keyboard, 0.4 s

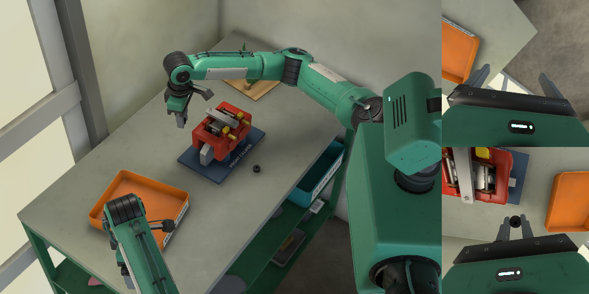R -117 1224 1203, 0 100 0, -26 1 -96, 23. L -207 1213 709, 0 100 0, -6 0 -100, 110. Base. Camera 1415, 0 74 67, 100 0 0

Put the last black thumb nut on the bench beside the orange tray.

R> a34 f55 s34 e17 x23
